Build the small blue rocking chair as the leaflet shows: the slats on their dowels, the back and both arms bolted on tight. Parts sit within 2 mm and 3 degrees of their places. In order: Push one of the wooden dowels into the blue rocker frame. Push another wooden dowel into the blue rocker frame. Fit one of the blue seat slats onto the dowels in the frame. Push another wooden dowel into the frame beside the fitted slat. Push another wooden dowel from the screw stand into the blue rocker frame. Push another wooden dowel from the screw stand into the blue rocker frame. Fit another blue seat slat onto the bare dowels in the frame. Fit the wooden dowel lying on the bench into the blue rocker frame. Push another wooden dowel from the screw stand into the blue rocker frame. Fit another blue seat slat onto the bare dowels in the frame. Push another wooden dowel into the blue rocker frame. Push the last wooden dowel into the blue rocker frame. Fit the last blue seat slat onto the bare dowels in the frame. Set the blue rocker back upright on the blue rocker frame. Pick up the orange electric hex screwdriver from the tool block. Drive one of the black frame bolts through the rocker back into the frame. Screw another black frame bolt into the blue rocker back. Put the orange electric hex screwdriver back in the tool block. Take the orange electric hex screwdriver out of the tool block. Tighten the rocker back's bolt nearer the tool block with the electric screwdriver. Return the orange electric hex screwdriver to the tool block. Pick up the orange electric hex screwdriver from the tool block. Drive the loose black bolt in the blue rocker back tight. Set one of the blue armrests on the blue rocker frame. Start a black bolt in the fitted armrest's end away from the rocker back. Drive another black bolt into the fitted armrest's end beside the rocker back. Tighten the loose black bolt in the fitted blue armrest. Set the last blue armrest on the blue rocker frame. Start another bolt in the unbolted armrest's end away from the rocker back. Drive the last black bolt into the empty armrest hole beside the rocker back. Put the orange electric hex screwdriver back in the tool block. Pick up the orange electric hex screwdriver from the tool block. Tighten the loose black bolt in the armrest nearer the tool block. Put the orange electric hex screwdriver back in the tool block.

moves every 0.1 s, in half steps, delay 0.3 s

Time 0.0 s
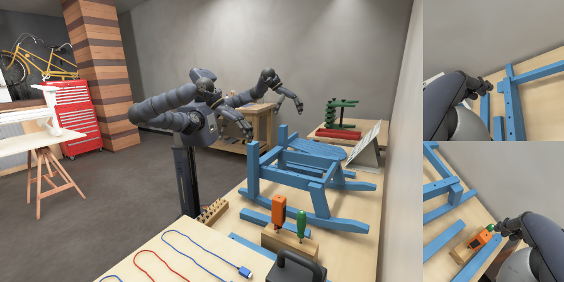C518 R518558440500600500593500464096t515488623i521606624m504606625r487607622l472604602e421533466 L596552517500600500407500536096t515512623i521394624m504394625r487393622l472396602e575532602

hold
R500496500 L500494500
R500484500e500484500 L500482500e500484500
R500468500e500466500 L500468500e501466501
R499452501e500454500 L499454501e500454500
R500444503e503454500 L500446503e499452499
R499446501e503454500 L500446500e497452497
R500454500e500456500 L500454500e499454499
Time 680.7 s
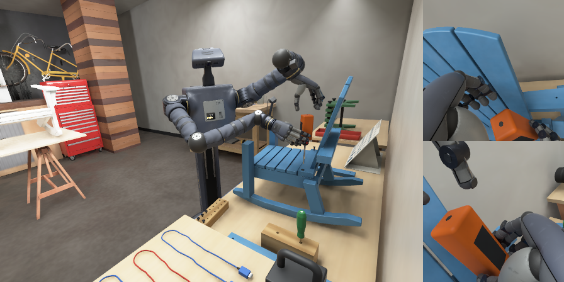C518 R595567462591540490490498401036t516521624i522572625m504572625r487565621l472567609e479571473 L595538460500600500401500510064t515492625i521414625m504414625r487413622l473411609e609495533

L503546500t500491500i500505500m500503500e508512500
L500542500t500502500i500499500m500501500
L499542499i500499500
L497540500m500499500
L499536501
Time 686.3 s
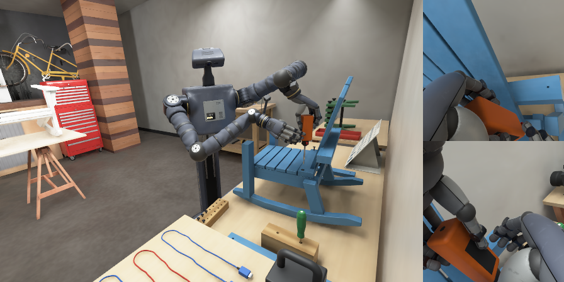C518 R586564463591540489489498401060t515510624i521584626m504584625r488585621l473587609e476584480 L596557460498600499401499511036t516479624i521428625m504428625r487428622l473431609e612500533

R486504486504474493500 L497502503499528499500
R497512480504468490500 L496504501499528499500
R503516477504466490500 L496504501500528500500
R504518476503466489500 L496504501500528500500e513502521
R504516476503468489500 L499502501499528499500
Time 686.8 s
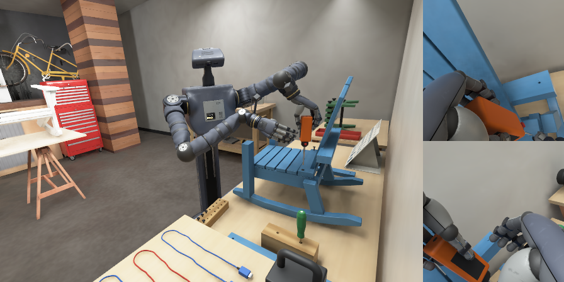C518 R580563462593535506506500400060t515510624i521584626m504584625r488585621l473587609e462581472 L595558460499600498405499531036t516479624i521428625m504428625r487428622l473431609e615502537

R504518479506468489500e462470476 L497502503499528499500
R504516479506466489500 L497502503500528500500
R506518480504466490500 L496504501500530500500
R507518482503466489500 L497504500500528500500
R506516483504470490500 L497504503500524500500
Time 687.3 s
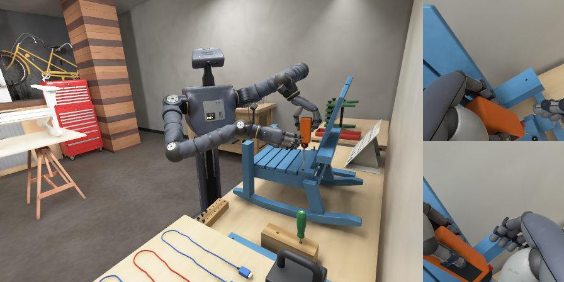C518 R581567457590525536536502407060t515510624i521584626m504584625r488585621l473587609e451576467 L594560461499600498416500555036t516479624i521428625m504428625r487428622l473431609e619503543

R506512483503476492500 L497502503500522500500
R503510480501480493500 L497502503499520499500
R501508479501482493500 L497500503499518499500
R500506483501484496500 L499500501500516500500
R499506496501490499500
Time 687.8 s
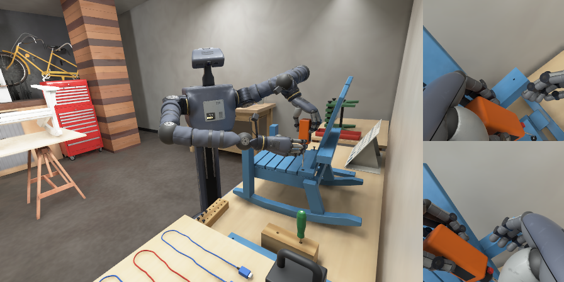C518 R583571453580516558559500419060t515510624i521584626m504584625r488585621l473587609e454546458 L594561461499600499431500572036t516479624i521428625m504428625r487428622l473431609e622507547

hold
hold
hold
hold
R501500501
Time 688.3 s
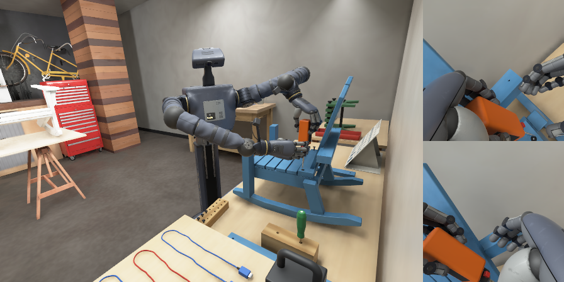C518 R582572451576514564564500423060t515510624i521584626m504584625r488585621l473587609e459537458 L594562461499600499436500577036t515479624i521428625m504428625r487428622l473431609e623508549

R501500501
L499496501
Lm500510496
hold
hold
L500504503503502497500
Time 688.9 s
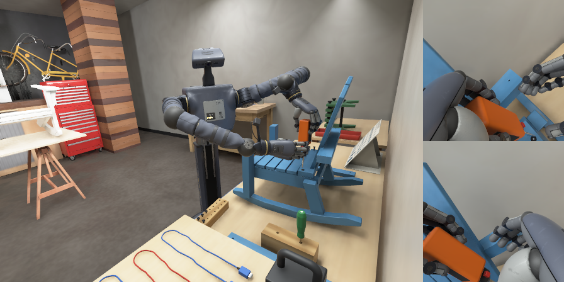C518 R583572451576514564564500423060t515510624i521584626m504584625r488585621l473587609e460537458 L594561461499600499436500577036t516479624i521428625m504428625r487428622l473431609e623508549

L499510504504502496500t501470491i500517496
L499510504504500496500
L499504501
R499500501
hold
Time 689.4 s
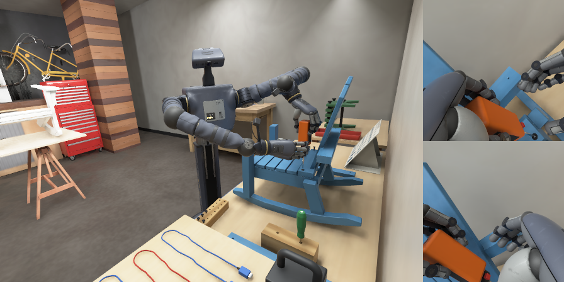C518 R583572451576514564564500423060t515510624i521584626m504584625r488585621l473587609e460537458 L594563462501600501437500577036t516479624i522428625m504428625r487428621l473431609e623508548

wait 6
L497498500
L497500500e496492499
L497502500
L499504501
L499506501
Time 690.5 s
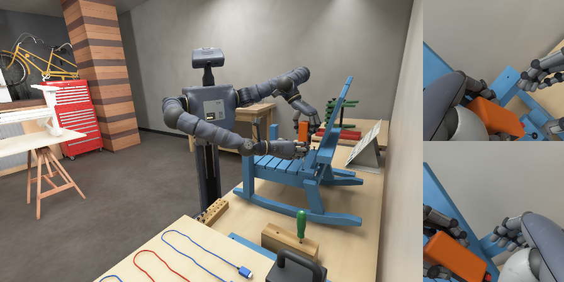C518 R583572452576514564564500423060t515510624i521584626m504584625r488585621l473587609e459538458 L594564462501600501436500577036t516479624i522428625m504428625r487428621l473431609e623507547

L500506500
L500504500
R500500500
hold
hold
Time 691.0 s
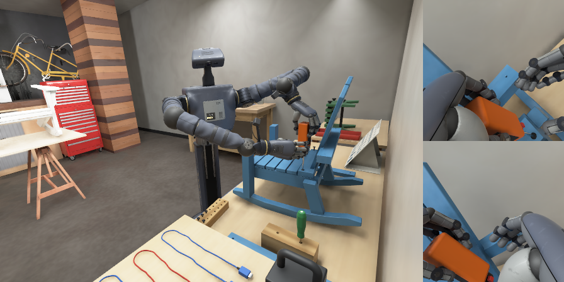C518 R583572452576514564564500423060t515510624i521584626m504584625r488585621l473587609e459538458 L593565461501600501437500577036t515479624i522428625m504428625r487427621l473431609e623507547

hold
L501504501
L500506500
hold
hold
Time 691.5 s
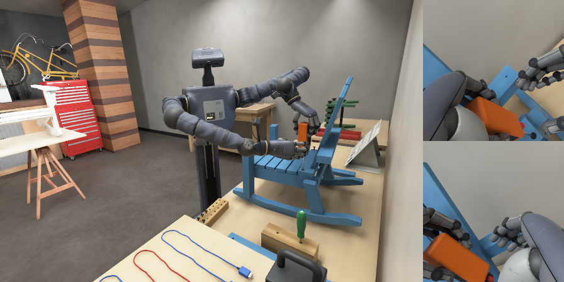C518 R583572452576514564564500423060t515510624i521584626m504584625r488585621l473587609e460538458 L593565462501600501437500577036t515479624i522428625m504428625r487427621l473431609e623507547

L501504501t506469491i499515496r501504499
hold
Lt508470491i499514496
hold
Lt510470491
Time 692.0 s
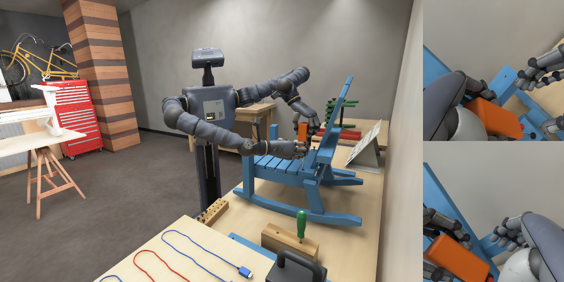C518 R583572452576514564564500423060t515510624i521584626m504584625r488585621l473587609e460538458 L593565462501600501437500578036t511480624i522430625m505427625r488425622l473431609e623508547

hold
L501504501500500500500t511468490i498514496m499511496
L501502501500508500500
L499500501500516500500t510467489i498515496
L499498501500524500500
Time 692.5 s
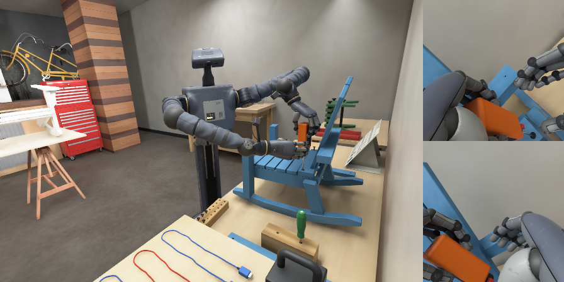C518 R583572452576514564564500423060t515510624i521584626m504584625r488585621l473587609e460538458 L593565462501600501438500578037t512480624i522430625m505427625r488425621l473431609e623508548

L500498503500528500500t509466489i499517496r500504500
L500498503499522499500
L499498501499514499500t508466488i500518495m500512496
L497500500500506500500r500505499
L500500500t509467489i499517495
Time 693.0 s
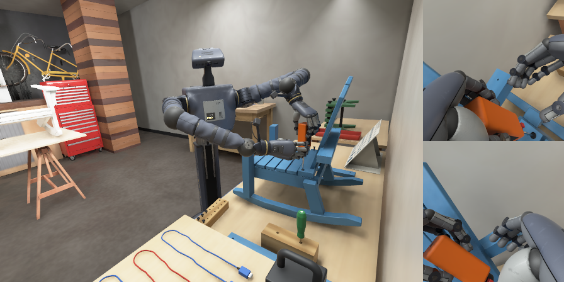C518 R583572452576514564564500423060t515510624i521584626m504584625r488585621l473587609e460538458 L593565462502600500456500590036t514479624i521429625m504427625r488426622l473431609e626511552

Lt509468490m500511497
hold
Li500516496
Lt509469490
hold
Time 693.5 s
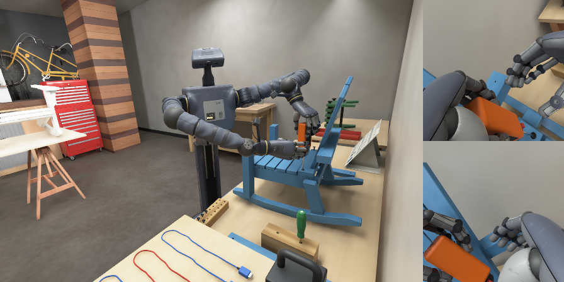C518 R583572452576514564564500423060t515510624i521584626m504584625r488585621l473587609e460538458 L593565462502600500459500591036t514479624i521429625m503427625r488426622l473431609e626511553

L500502500i499516496
hold
L500502500
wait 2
R504500510496510504500t500502500r500496500l500496500
R509500523494518508500t501512500i500494500m500497500
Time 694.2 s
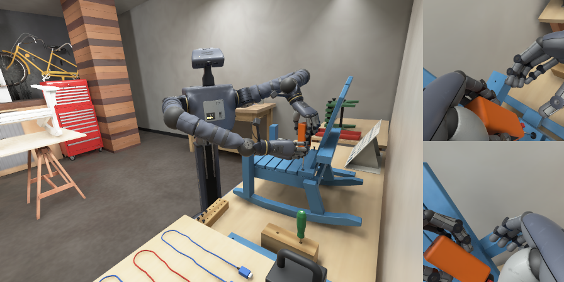C518 R583572452576514564564500423060t515510624i521584626m504584625r488585621l473587609e460538458 L593565462502600500459500591036t516479624i522429625m503428625r488427622l473431609e626511553

R507500530493518510500t500503500i500497500r500497500l500498500 L500502500500498500500
R503500525493514510500t501510499i500495500m500497500r500498500l500499500e473640527
R501500516493516510500t500497500i500499500m500498500r500499500e492624537 Lt507470491
R509500511494514506500e509586534
R518504513497510503500
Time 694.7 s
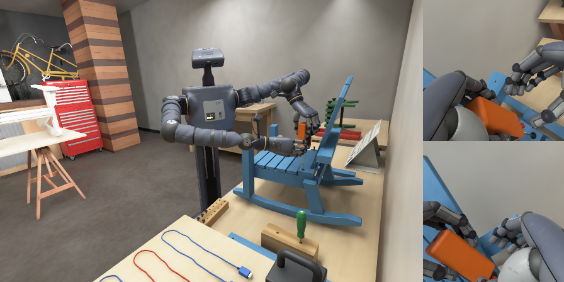C518 R584573457581522554555500417050t515516624i521580626m504582625r488581621l473583610e453560460 L593565462502600500460500591036t516479624i522429625m503428625r488427622l473431609e626511553

R524504516499504501500
R525506514
R523506511
R524506513
R524508513
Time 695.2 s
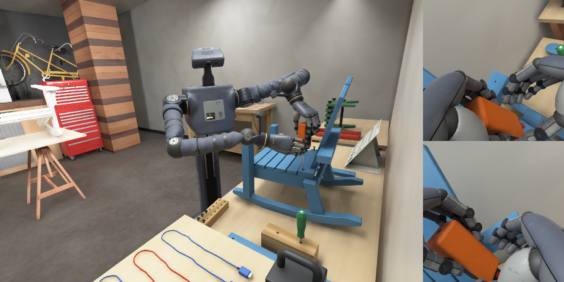C518 R589574460584527547549499413051t515514624i521579626m504581625r488581621l473582610e457573466 L593565462502600500459500591036t515479624i522429625m503428625r488427622l473431609e626511553

R524508513
R523508511
R521506513
R513504507
R506502503
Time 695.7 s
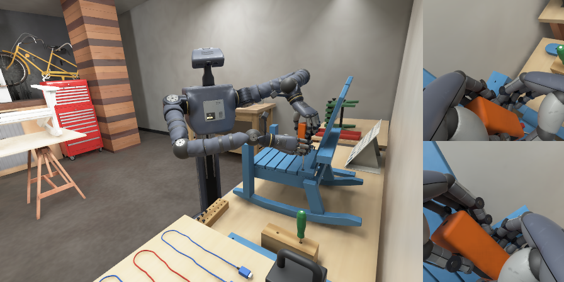C518 R595575463584526547549499413051t515514624i521579626m504581625r488581621l473582610e463576469 L593565462502600500459500591036t515479624i522429625m503428625r488427622l473431609e626511553

hold
hold
hold
hold
R500500497
R499500496
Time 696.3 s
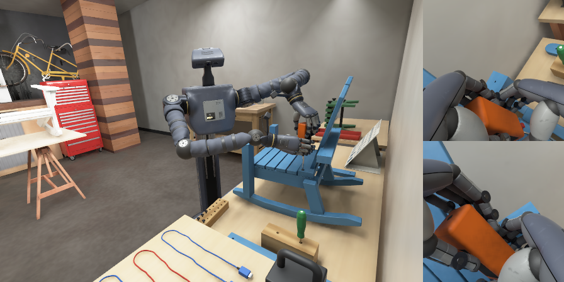C518 R597576464584526547549499413051t515514624i521579626m504581625r488581621l473582610e465576470 L593565462502600500459500591036t515479624i522429625m503428625r488427622l473431609e626511553

hold
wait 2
R508502506t500503500i500498500r500497500l500497500
R517506511t500512499i500493499m500497500
R521508513t500503500i500498500m500499500
R520506511t501513498i500493499m500495500
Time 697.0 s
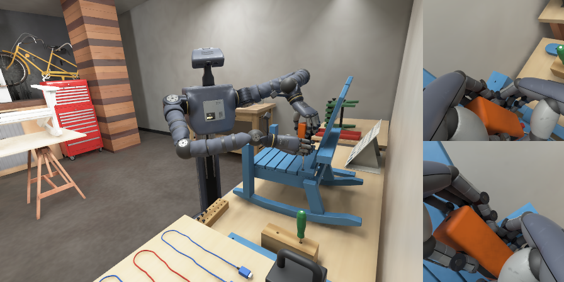C518 R597576464584526547549499413051t515514624i521579626m504581625r488580621l473582610e466576470 L593565462502600500459500591036t515479624i522429625m503428625r488427622l473431609e626511553

R517504508t500495500i500502500m500498500
R513504507
Rt499492501
hold
hold
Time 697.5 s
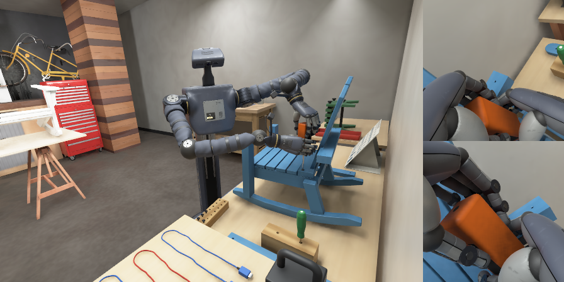C518 R602578467584526547549499413041t515520624i521575625m504577625r488578621l473580610e470578473 L593565462502600500459500591036t515479624i522429625m503428625r488427622l473431609e626511553

Rt500505500i500497500m500496500r500496500l500498500
Rt500513500i500489500m500489500r500488500l500490500
Ri500489500m500489500r500488500l500490500
Rt500511500i500489500m500489500r500489500l500490500
Rt500504499i500498500m500499500r500495500l500494500
Rt502518494i499492497m500496498r500496500l500495500
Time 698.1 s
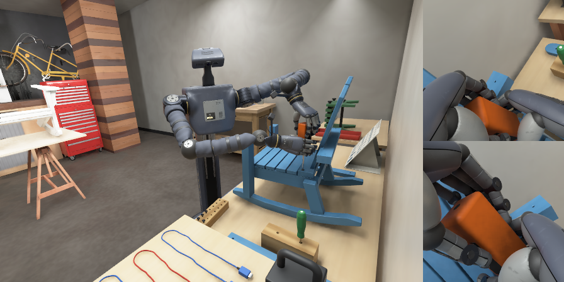C518 R602578467584526547549499413027t515526624i521568625m504568625r488568622l473572610e470578473 L593565462502600500459500591036t515479624i522429625m503428625r488427622l473431609e626511553

Rt504532486i499483494m500494497
Rt505536482i499480492m500491496r500499500
Rt504535482i499480493m500492497r500494498l500498500
Ri499480493r501493497 Lt508469491m501511497r499503500
Rr501492497
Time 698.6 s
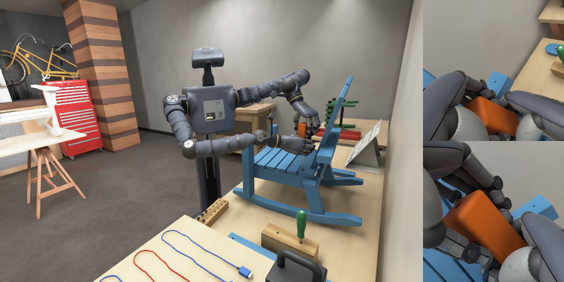C518 R602578467584526547549499413011t516536622i521563623m504559622r488563622l472565610e470578473 L593565462502600500460500591036t515479624i522428625m503428625r488427622l473431609e626511553

Rt504532484m500497499r501493498
Rt503530486i500482495m500498500r500494498 Lm500511496r500505499
Rt503528487i500483495
Rt503527488i500484495
R499500496t502526489i499484495m501498499 L501506501
R499502496t502524490i499485495r501495498 L501512501
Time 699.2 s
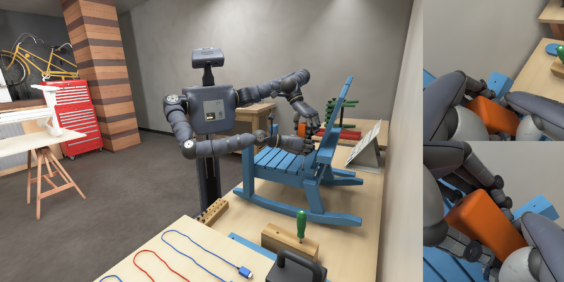C518 R602578467584526547549499413011t516535622i521563624m504558623r487562621l472563610e471579474 L593565462502600500460500591036t516479625i522428625m504427625r487427622l473431609e626511553

R499504496i499486496m500499499 L501516501
Rt501523491 L501520501
L503522500t506468490i498518495
R501506496
Rt502524490 L506518500t503466488i499518495m500510498r501505499
R500502497 L508510500t505464487i499518495
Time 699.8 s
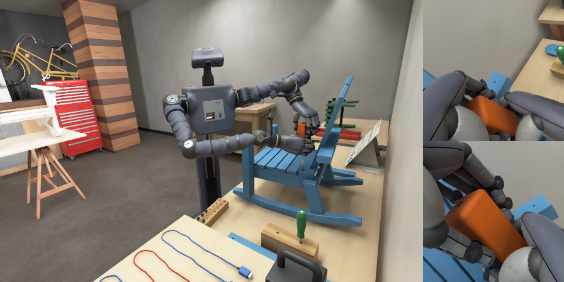C518 R602578468584526547549499413011t515535622i521563624m504559622r488562621l472563610e470578473 L592566462502600499460501592036t517479624i522428625m504428624r487427622l473431609e626511553

R499500496t499519492i500491497r501491497 L510504501t508462487m499511498
R494498494t498514495i500492498m500500501r500499500 L510500501t512462487m499512497r501506499
Rt498513495i500491498r500501501 Lt512463488
Rm500501501
Rt498511495i500492498 Lt513465490i498515496
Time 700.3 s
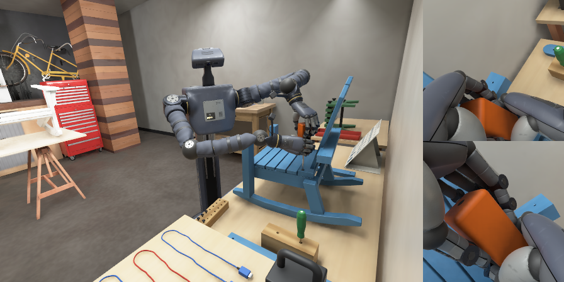C518 R603578468585527546548499412004t517540621i520560623m504558622r488557619l472563610e471579474 L592566462501600500461500592036t507480623i522432625m506426625r487425622l473431609e626511553

Rt497509497i500493499m500501500 Lt513467490i498514496
Rt497507498i501494499m500502500r499502501l500502500 Lt513468491i498513496m498511497
Rr500512501l501516500 Lt513469491r501506499
Rr500512501l501517500 Lt513470492i498512497
Rt498509497r500512501l500516499
Rr500513500
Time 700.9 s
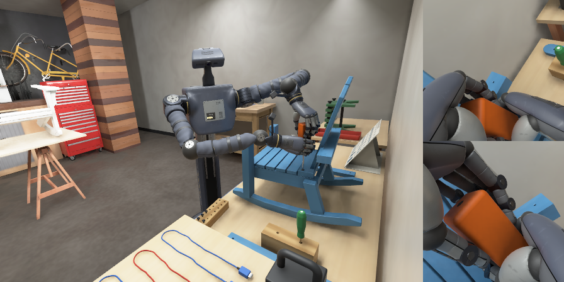C518 R603578468585526546548500412008t516538622i521562624m504560623r488562621l472567610e471579474 L592566462501600500461500592037t507480624i522432625m505426625r487425622l473431609e626511553

Ri499493498
Lt514470492
hold
hold
hold
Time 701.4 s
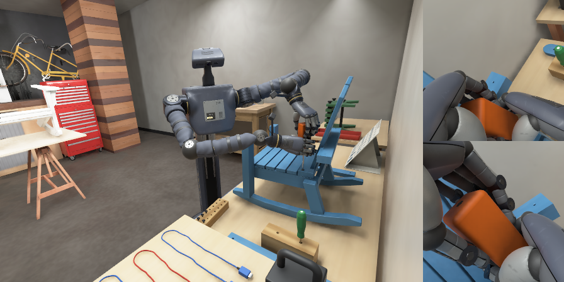C518 R603578468584526547548500412008t516539622i521562624m504560623r488580622l472583609e471579474 L592566462501600500461500592037t508480624i522431625m505426625r487425622l473431609e626511553

Rt497503502i500491499m501487495
Rt500514498i500483493m501484491
Rt500515496m501485490
Rt502520494i500483493m501485489 Lt515470492r500506499
Ri499487495m500486489
Rt501516495
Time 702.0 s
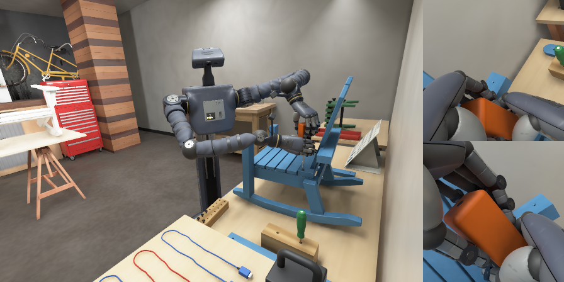C518 R602578468584527547548500412005t514536624i521560622m505552618r488580622l472583609e471579474 L592566462501600500461500592037t508480624i522431625m505426625r487425622l473431609e626511553

R494498494
hold
Lt516469492
hold
hold
R494502494 L504508501
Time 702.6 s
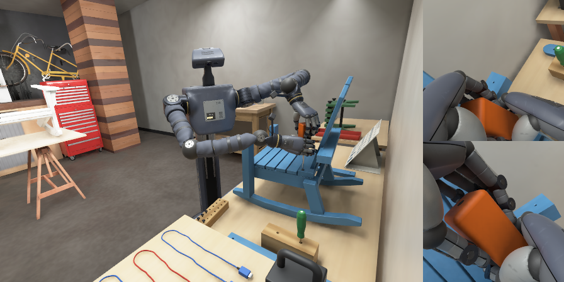C518 R603578468584526547549499413001t514538622i521559621m505550615r488580622l472583609e471578474 L592566462501600500461500592037t508480624i522431625m505426625r487425622l473431609e626511553

R494506494 L504516501e499498499
R494508494e493498496 L504520501
R494508494e493498496 L507522501t517468491i498513496m499512497
Re494500497
Lt509467490m499511497
R497506494 L508514500t509466490i498514496
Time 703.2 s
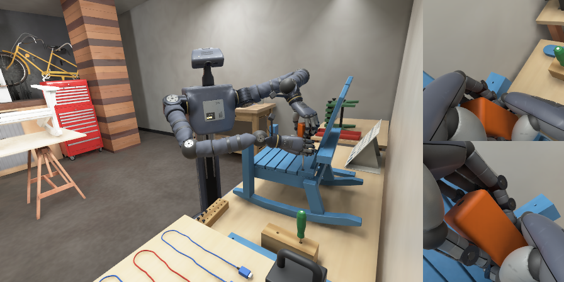C518 R602578468584526547549498413001t515539622i521559621m505550615r488580622l472583609e471578473 L592566462502600499461501592037t508480624i522432625m505426625r487425622l473431609e626511553

R496502493 L508506500t510465489
R496500493 L508502500t511465489i499515496m499512497
L508500500
R494498494 Lr501506498
Lt511466490
L504500501
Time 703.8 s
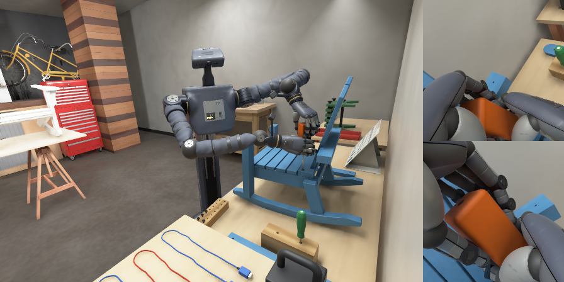C518 R603578468584526547549499413001t515538622i521559621m505550615r488580622l472583609e471578473 L592566462501600500460500592036t507480624i522432625m505426625r487425622l473431609e626511553

Lt511468491i498514496m499512497r501505499
Rt501512497i500491497m500491494 Lt511469491i498513496
Rt500504499i500497499m500497498
Rt500499500i500501500m500501500r500501500l500501500 Lt510470492m499511497
Rt500498500i500502500m499502500r500503500l500503500
Rt500497500i500502500m500502500r500504500l500504500
Rt500497500i500503500m500503500r500505500l501502500
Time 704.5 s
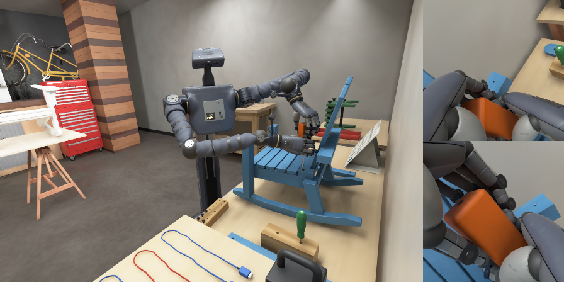C518 R603578468584526547549500413004t515537623i521560621m505552616r488581622l472583609e471578473 L592566462501600500460500592037t507480624i523431625m506425626r487425622l473431609e626511553

Rt500482501i500517503m500518506r500511500l500508498
Rt500469501i500529503m499529508r500514500l500513496
Rt500467500i500528503m499536507r500521500
Rt500484500i500513501m499520503r500522499l500505498 Lt512469492
Rt500497500i500500501m500507501r500522497l500499500
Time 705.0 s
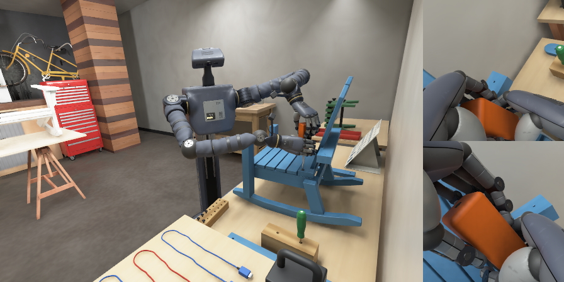C518 R602578467584527547549499413038t515520624i521577624m505569622r488588622l472593607e470578473 L593566462501600500460500592037t507480624i523432625m506425626r487425622l473431609e626511553

R504502499t500504500i500496500r500508498l500497501
Rl500496502
Rr499505498l501493503
hold
Rl500496502
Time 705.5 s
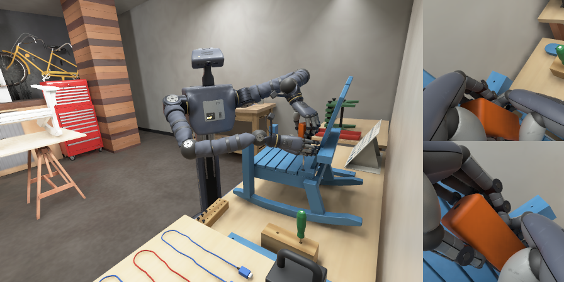C518 R601578467584527547548500412068t515505624i521588626m504588625r488602622l472596606e470578473 L593566462502600500460500591037t507480624i523432625m506425626r487425622l473431609e626511553

hold
hold
Rm500501500
R493498493
R475492483
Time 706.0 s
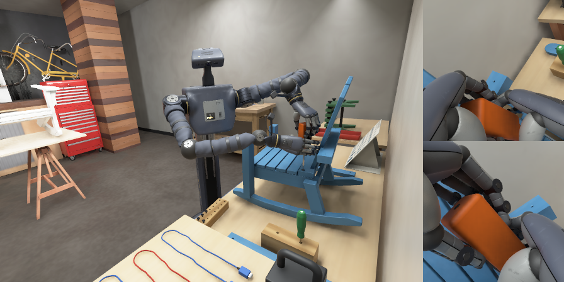C518 R601578467584526547548499413067t515506624i521588625m504587625r488602621l473589609e470578473 L593566462502600500460500591037t507480624i523432625m506425626r487425622l473431609e626511553

R458486475r499505499
R449484472r500499500e450480473 Lt513470492r501505499
R446484472r500494501e448478473
R448484473r501491501e448476476
R452490483499500501500r500491501e450482482
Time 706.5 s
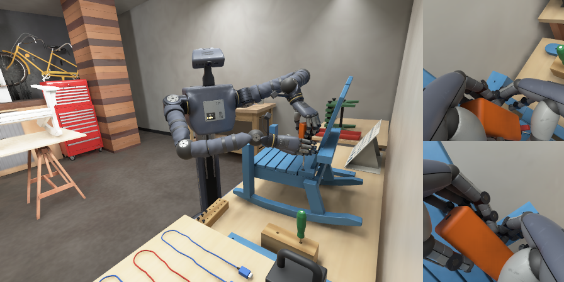C518 R594575462584527547548499413067t515506624i521588625m504588625r487607620l473589609e463576469 L593566462501600500460500591037t507480624i523432625m506425626r487425622l473431609e626511553

R455504497497500506500r500492500e456492490 Lt513469491i498513496m499512496
R462516513496500510500r500493500
R470524524494500511500r500493500
R476530533494498511500r500495500
R479532535493498513500 Lt514467491i498514496
